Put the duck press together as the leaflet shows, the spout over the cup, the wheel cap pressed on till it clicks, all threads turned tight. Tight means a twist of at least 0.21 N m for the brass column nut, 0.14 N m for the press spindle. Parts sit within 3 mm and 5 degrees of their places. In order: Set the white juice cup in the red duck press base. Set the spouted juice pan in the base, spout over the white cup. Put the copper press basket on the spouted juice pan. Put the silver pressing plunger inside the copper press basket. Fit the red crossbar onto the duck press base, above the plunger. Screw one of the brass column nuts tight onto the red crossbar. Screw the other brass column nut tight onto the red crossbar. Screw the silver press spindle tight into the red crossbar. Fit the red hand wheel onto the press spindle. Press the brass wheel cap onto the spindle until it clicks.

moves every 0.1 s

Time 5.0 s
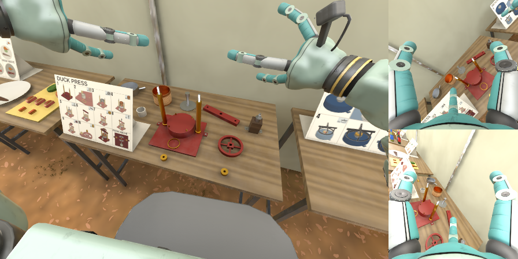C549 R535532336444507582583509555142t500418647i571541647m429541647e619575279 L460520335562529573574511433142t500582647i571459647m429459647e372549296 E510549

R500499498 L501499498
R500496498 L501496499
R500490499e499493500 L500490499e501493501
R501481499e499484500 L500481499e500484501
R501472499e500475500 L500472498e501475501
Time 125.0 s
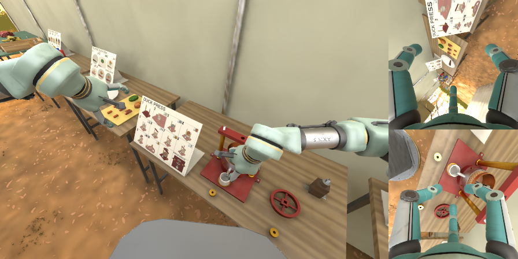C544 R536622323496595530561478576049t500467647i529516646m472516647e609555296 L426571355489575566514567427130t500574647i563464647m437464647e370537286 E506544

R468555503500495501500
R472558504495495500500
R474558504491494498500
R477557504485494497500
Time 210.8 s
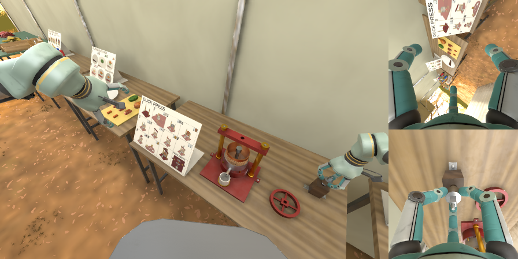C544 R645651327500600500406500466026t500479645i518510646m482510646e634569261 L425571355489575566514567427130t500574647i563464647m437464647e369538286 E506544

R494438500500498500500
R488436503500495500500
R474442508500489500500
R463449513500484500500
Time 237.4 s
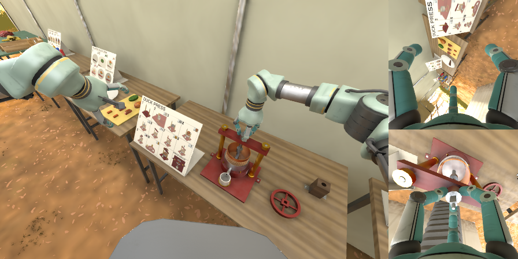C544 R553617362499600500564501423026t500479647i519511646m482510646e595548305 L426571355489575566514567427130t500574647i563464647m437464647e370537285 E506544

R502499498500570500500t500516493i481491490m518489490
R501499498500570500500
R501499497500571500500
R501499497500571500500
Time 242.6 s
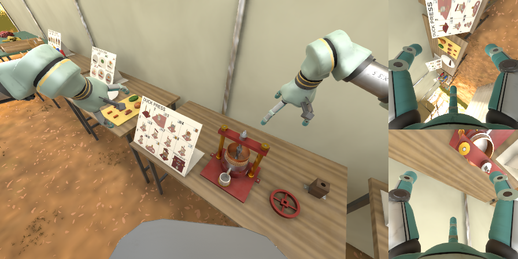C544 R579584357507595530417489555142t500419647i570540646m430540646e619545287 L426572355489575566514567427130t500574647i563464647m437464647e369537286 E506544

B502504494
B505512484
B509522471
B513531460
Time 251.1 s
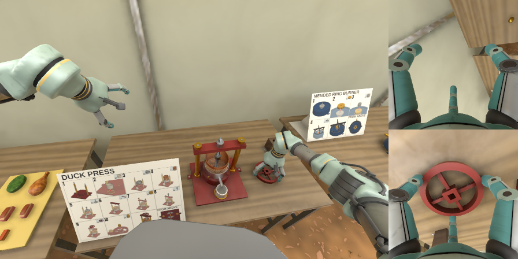C544 R595677354500600500431500573116t500431648i557532647m443531647e603593288 L425572355489575566514567427130t500574647i563464647m437464647e369537286 E506544

Ri467483498
hold
R500497498
R500487498
R500474499
R500455500
R500439499
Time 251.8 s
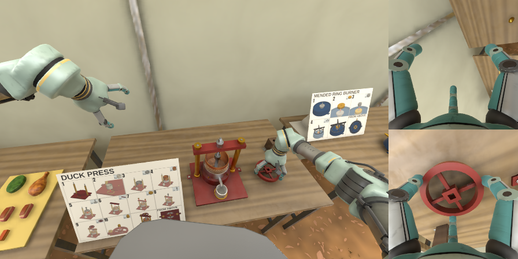C544 R595671353500600500431500573116t500431648i557532647m443531647e606590286 L425572355489575566514566427130t500574647i563464647m437464647e369537285 E506544

R499430498500499500500
R497426498
R491428499
R485429499
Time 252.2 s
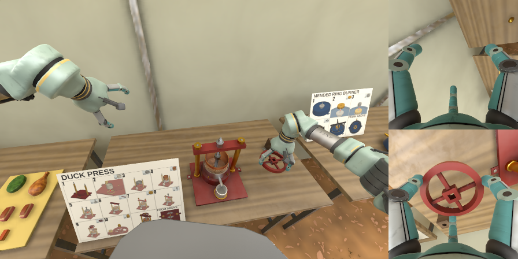C544 R594648353500600500431500572116t500431648i557532647m443531647e614577286 L425572355489575566514567427130t500574647i563464647m437464647e369537286 E506544

R479430499
R476431498
R474432498500499500500
R472433498m533484498
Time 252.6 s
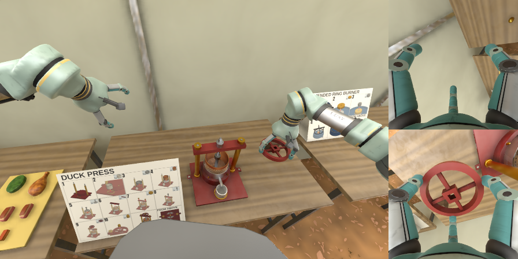C544 R586625353500600500431500572116t500431648i557532647m443531647e615565288 L425572355489575566514567427130t500574647i563464647m437464647e369537285 E506544

R468435498
R463439498
R454447498
R446456498
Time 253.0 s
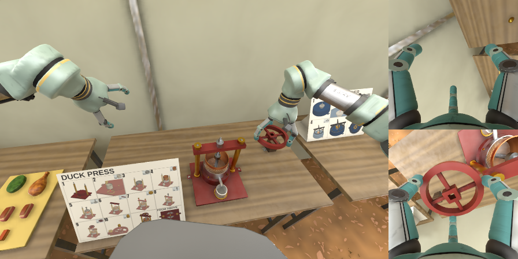C544 R574605353500600500430500572116t500431648i557532647m444532647e612554293 L425572355489575566514567427130t500574647i563464647m437464647e369537286 E506544

R438469497500499500500
R434480497
R431491497
R431496497
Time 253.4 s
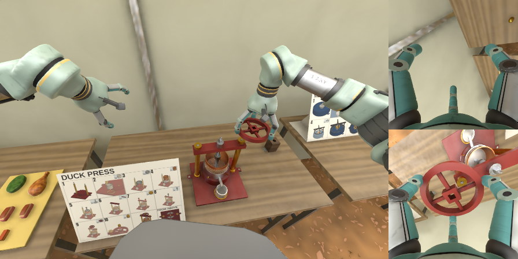C544 R553597353500600500430500571116t500431648i557532647m444532647e600550302 L425572355489575566514567427130t500574647i563464647m437464647e369537285 E506544

R434500497
R439501497
R451500497500499500500i466484497m533485497
R464499497
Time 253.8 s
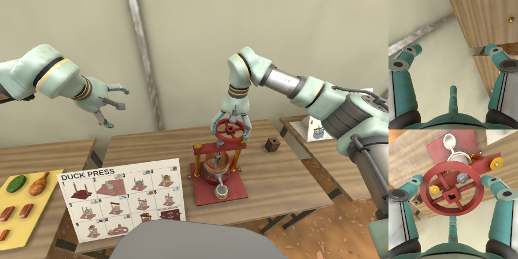C544 R531598353501600500430500571116t500431648i557532647m444532647e585551309 L426572355489575566514566427130t500574647i563464647m437464647e370537285 E506544

R481498497
R493498498
hold
hold
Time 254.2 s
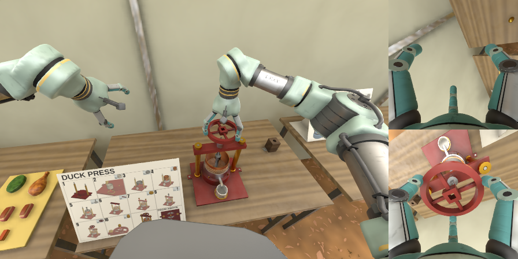C544 R526599353501600500429501570116t500431648i557532647m444532647e582551311 L426572355489575566514567427130t500574647i563464647m437464647e370537286 E506544

hold
hold
hold
hold
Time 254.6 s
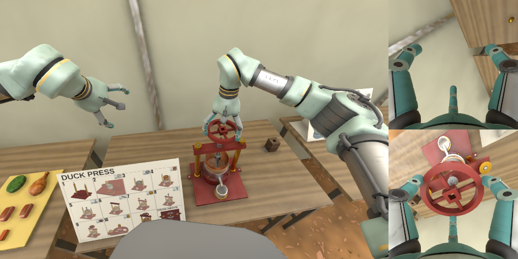C544 R526599353500600500429500570116t500431648i557532647m444532647e581551311 L426572355489575566514567427130t500574647i563464647m437464647e370537285 E506544

hold
hold
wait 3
R502497497
hold
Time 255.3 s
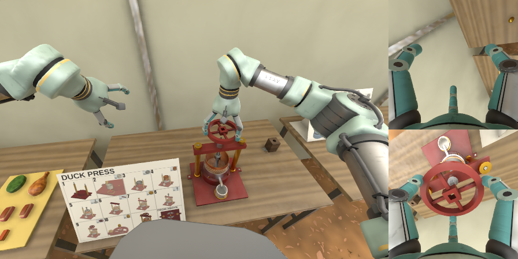C544 R526599352500600500429500570116t500431648i557532647m444532647e582551310 L426572355489575566514567427130t500574647i563464647m437464647e370537285 E506544

hold
hold
hold
R500505499500502500500m534486497
R500513499500504500500
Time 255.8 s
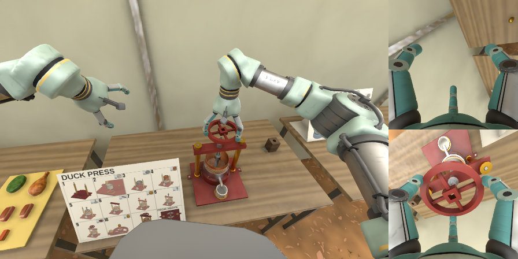C544 R526600352500600500430500571116t500431648i557532647m444532647e582552310 L426572355489575566514567427130t500574647i563464647m437464647e370537285 E506544

R500518499
R501516499
R501512499501501500500
R501511498
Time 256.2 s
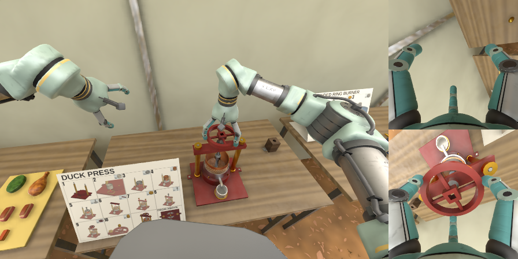C544 R526606353501600500432500573116t500432648i557532647m444532647e582556310 L426572355489575566514566427130t500574647i563464647m437464647e370537285 E506544

R501510498
R501510498
R501506498
hold
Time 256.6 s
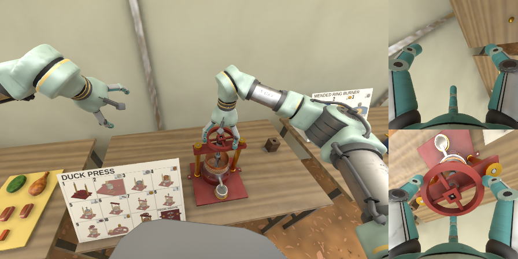C544 R526610353501600500432500573116t500432648i557533647m444533647e582559310 L426572355489575566514567427130t500574647i563464647m437464647e370537285 E506544

hold
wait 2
R501500498
R501504498i465484498m533484498
R501506498
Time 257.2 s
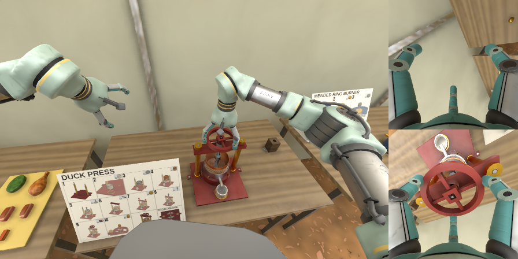C544 R526611353501600500432500573116t500432648i557533647m444533647e582560310 L426572355489575566514567427130t500574647i563464647m437464647e370537285 E506544

R501507498t500514502i473488500m525488500
Rt500505501i491496501m509496501
Rt500499500i501500500m500501500
Rt500498500i502501500m499501500
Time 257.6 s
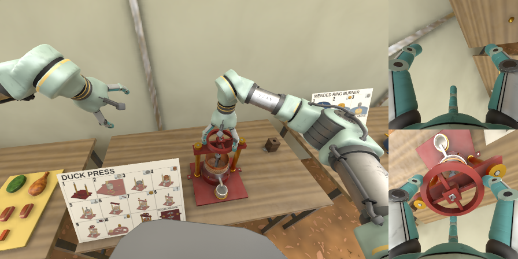C544 R526613353501600500432500573119t500431648i558534647m443533647e582562310 L426572355489575566514567427130t500574647i563464647m437464647e370537286 E506544

Rt500497500i503501500m498502500
Rt500496500i503501500m497502500
Rt500492499i508504500m491505500
Rt500494499i507504500
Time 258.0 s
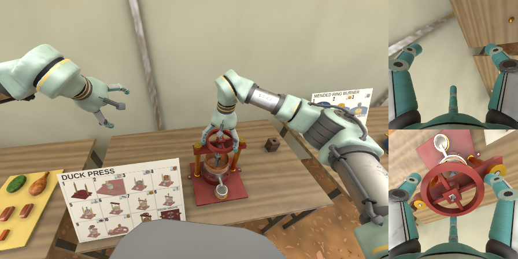C544 R526613353501600500432500573134t500424647i565537647m436538647e582562310 L426572355489575566514567427130t500574647i563464647m437464647e370537286 E506544

hold
hold
hold
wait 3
R501488498 L500503509t500491500i493503500m506504500
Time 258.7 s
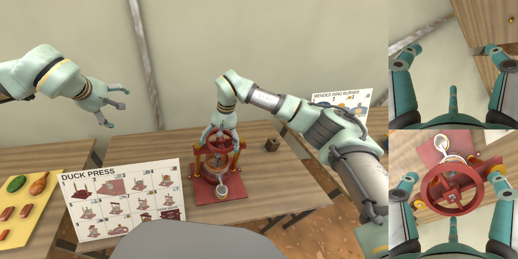C544 R526613353501600500432500573140t500422647i568539647m432539647e582562310 L426572355489575566514567427130t500573647i563464647m437464647e370537286 E506544

R502476498 L498508520499500500500t500487500i490505500m510505500
R503460498 L495514532498501501500i490505500m509505500
R507452498501498500500 L492515534498501501500t500493500i491506500m509505500
R519454495506494498500 L487511521499501503500i491506500m509506500
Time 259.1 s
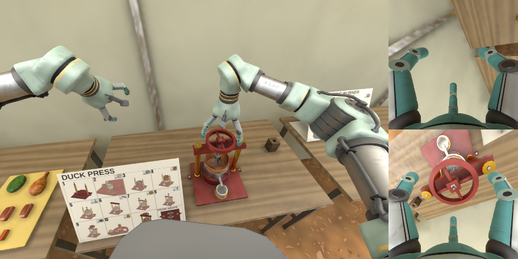C544 R527600352501600501431500573140t500422647i568539647m432539647e582554310 L424577366489576564513565425103t500560647i551470647m448470647e372539289 E506544

R532462490510490497500 L482504501500500505500t500496500i491506500m509506500
R543472487514486495500 L478494474502500507500t500494500i490505500m510505500
R548476485515485494500 L476489455502499507500t500492500i490505500m510505500
R550479485515484492500 L477496447500500506500t500492500i490506500m510505500
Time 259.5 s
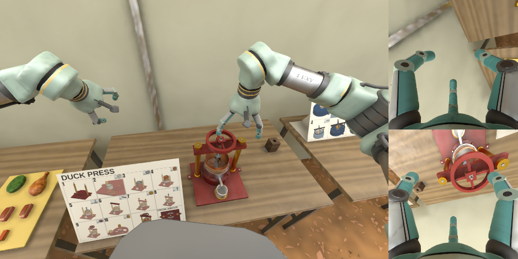C544 R541591349505598518420493560140t500422647i568539647m432539647e596546304 L415576358484574565508567426081t500553647i540477647m460476647e367540283 E506544

R550480486514485492500 L479511450496500505500t500492500i490506500m510506500
R549480488514485491500 L485534465491501502500t500492500i489506500m511506500
R549480489514485491500 L491551480488501500500t500489500i490506500m511506500
R549480489514485489500 L496562492485501497500t500488500i495503500m505503500
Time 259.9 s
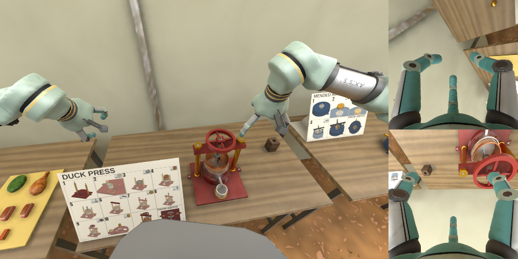C544 R558584346510593536410493543140t500422647i568539647m432539647e611542294 L410588347483580558506560420055t500542647i528484647m472483647e362544274 E506544

R550481488513486489500 L499567497484501497500t500487500i496503500m505503500
R549480487514486488500 L501567499484501496500t500497499i495503499m505503499
R549480486513487488500 L501568499484501496500t500489497i484509494m517510494
R546481486513487488500 L500568499484501495500t500496499i496502499m504502499
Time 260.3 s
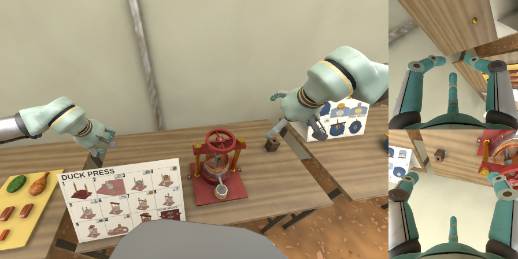C544 R575577342516584552404501527140t500422647i568539647m432539647e624539279 L410612346487590541508543410033t500530646i519489644m482489645e363550277 E506544

R543483488511489488500 L500568500484502495500t500488497i490506496m510506496
R535486490509491490500 L500568501484502495500t500500502i508495503m492496503
R526490493507494492500 L500568501484502495500t500502501
R515494496 L500568501484502495500t500504502
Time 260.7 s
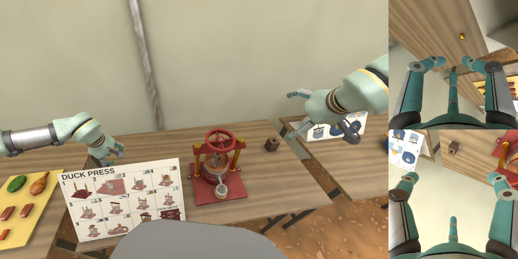C544 R586573340519576563402510518140t500422647i568539647m432539647e633540266 L410636346493597523508524403037t500528646i523487646m477487646e366557283 E506544

R507497498502499498500 L500568501484502495500i504498501e520524526
L500565500485501496500
L499559500487501496500
L499547499490501497500
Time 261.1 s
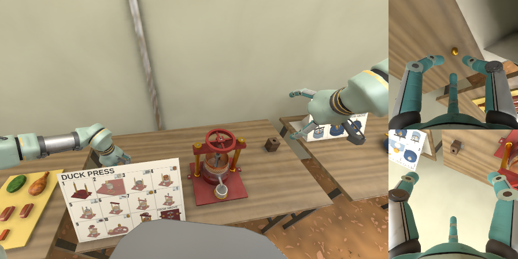C544 R587572340519575563402511517140t500422647i568539647m432539647e634540264 L410659346498600505507505400041t500529647i525486647m475486647e373566291 E506544

L500534499493501497500
L500519499496501498500
L501507499498500499500
hold
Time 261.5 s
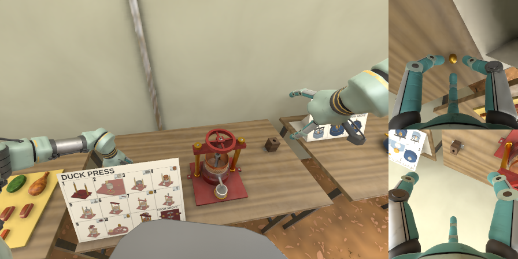C544 R587572339519575563402511517140t500422647i568539647m432539647e634540264 L410666346500600500506500400041t500529647i525486647m475486647e377571294 E506544

hold
hold
L500499499
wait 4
R499499499
hold
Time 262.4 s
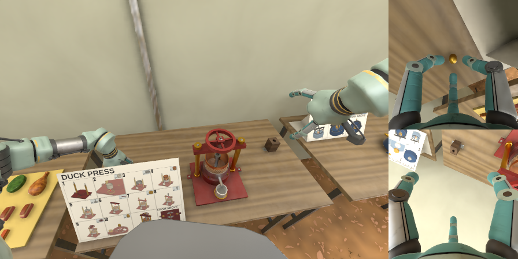C544 R587572340519575563402511517140t500422647i568539647m432539647e634540264 L410666346500600500506500400041t500529647i525486647m475486647e377571294 E506544

hold
hold
L498504501
L496511502
L495519502
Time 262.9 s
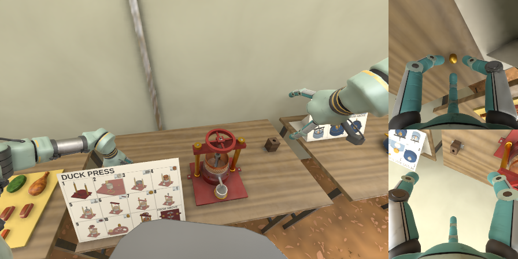C544 R587572340519575563402511517140t500422647i568539647m432539647e634540265 L409667346500600500506500400041t500529647i525486647m475486647e378572295 E506544

L496523502
L498523501
L500520500
L500512499
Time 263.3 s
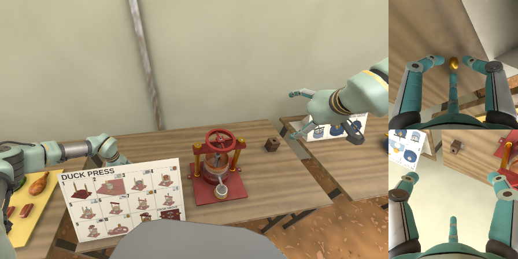C544 R587572340519575563402511517140t500422647i568539647m432539647e634540264 L408675347500600500506500400041t500529647i525486647m475486647e380576296 E506544

hold
hold
Lt500495500i496502500m504502500
Lt500488500i489506500m511506500
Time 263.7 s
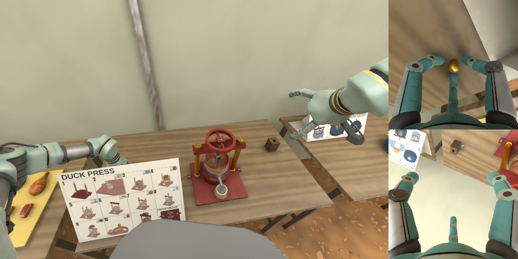C544 R587572340519575563402511517140t500422647i568539647m432539647e634540265 L408677347500600500506500400040t500528647i525486647m476486647e381577296 E506544

Lt500487500i489506500m511506500
hold
Lt500495498i494503497m506504497
Lt500494496i492505495m509506494
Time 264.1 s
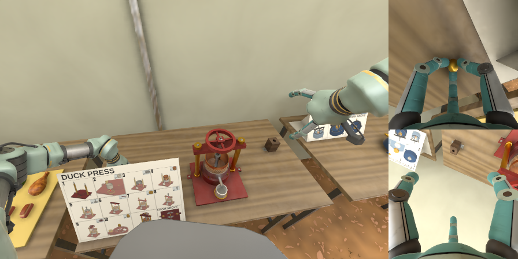C544 R587572340519575563402511517140t500422647i568539647m432539647e634540265 L408677347500600500506500400019t500517647i515491647m485491647e381577296 E506544

Lt500493496i491505495m510507494
Li492504496m509506495
hold
hold
L501487499
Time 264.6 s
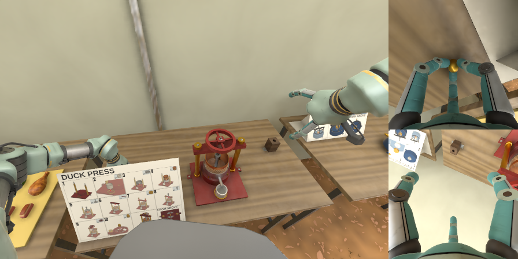C544 R587572340519575563402511517140t500422647i568539647m432539647e634540265 L408677347500600500506500400017t500517646i514492646m485491646e381577296 E506544

L502474499
L512461502500497501500
L523455504500492501500
L539454507500487500500t500492497i491504496m510507495
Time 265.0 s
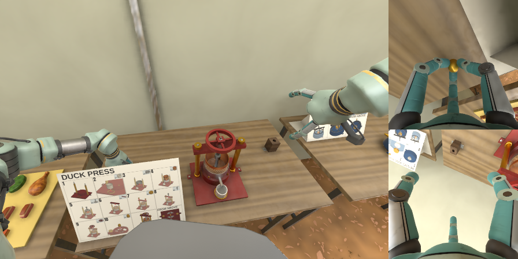C544 R587572340519575563402511517140t500422647i568539647m432539647e634540265 L412667348500600500509500400017t500517646i514492646m485491646e379572296 E506544

L549456509500484500500t500491496i490505495m511508494
R500499499 L556458511500482500500t500490495i489506494m512509493
L558459512500482500500
L558459512500481500500
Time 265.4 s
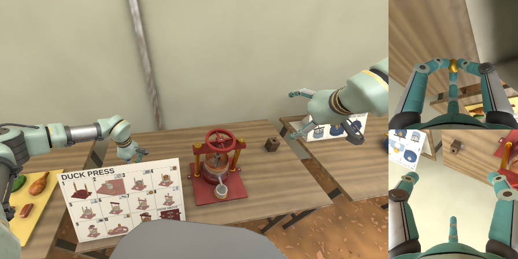C544 R587572340519575563402511517140t500422647i568539647m432539647e634540265 L429652352500600500529500404016t500516646i514492646m485492646e385567303 E506544

L557459511500482500500
L556459510500481500500
L556459510500482499500
L556459510500481499500
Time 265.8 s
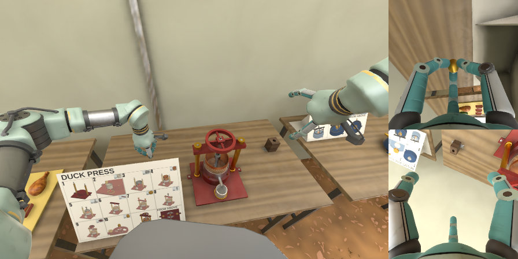C544 R587572340519575563402511517140t500422647i568539647m432539647e633540265 L448639355499600500549500413016t500516646i514492645m485492646e396562312 E506544

L557459510500482499500
L557459509500481500500
L557459508500482500500
L556459506500482500500
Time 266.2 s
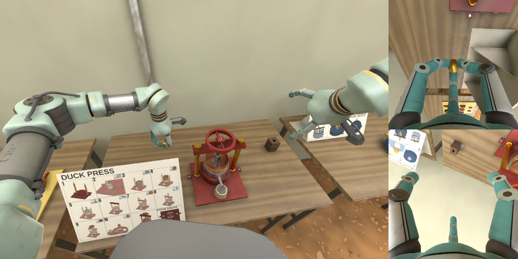C544 R587572339519575563402511517140t500422647i568539647m432539647e633540264 L468625359500600500567500426016t500516646i514492645m485492646e410556320 E506544

L557459505500482500500
L557459503500481500500
L557459503500481500500
L556459502500481499500
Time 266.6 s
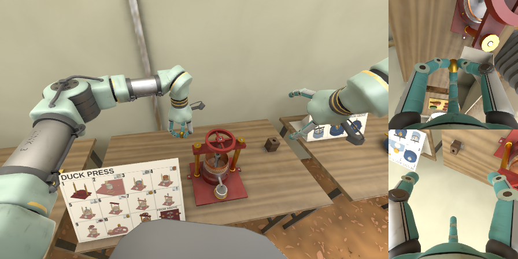C544 R587572339519575563402511517140t500422647i568539647m432539647e633540264 L488612361499600499582500443016t500516646i514492645m485492646e427549325 E506544

L556460501501482499500
L558465496501481500500e559487503
L560471490501481500500e560490500
L557481483500481500500
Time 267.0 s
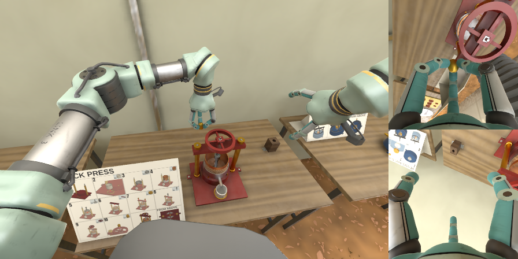C544 R587573339519575563402511517140t500422647i568539647m432539647e633540264 L508600360499600500593500463016t500516646i514492645m485492646e446543326 E506544

L552490479500483499500
L540498479500487500500
L528501482500491499500
L514502488500495500500
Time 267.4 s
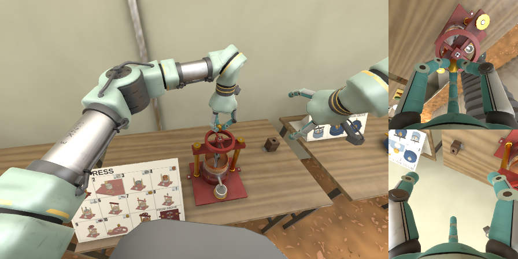C544 R586572339519575563402510517140t500422647i568539647m432539647e632540265 L524598354499600500598501479016t500516646i514492645m485492646e459542325 E506544

L505500494
hold
Lt500494497i494503497m508507495
hold
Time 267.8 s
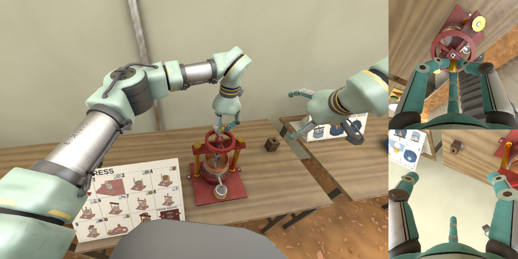C544 R586572339519575563402511517140t500422647i568539647m432539647e633540265 L525598353500600499598500481017t500516646i514492645m485492646e461543325 E506544

hold
hold
hold
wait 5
L497499498
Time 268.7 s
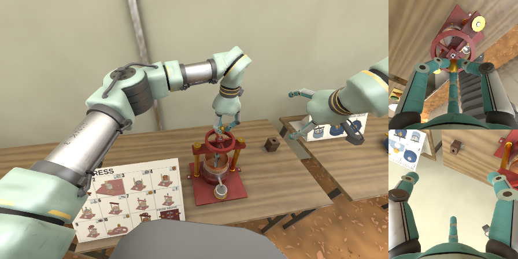C544 R586572339519575563402510517140t500422647i568539647m432539647e633540265 L525598353500600500598500481017t500517646i514492646m485492646e461543325 E506544

hold
hold
hold
hold
L498506499
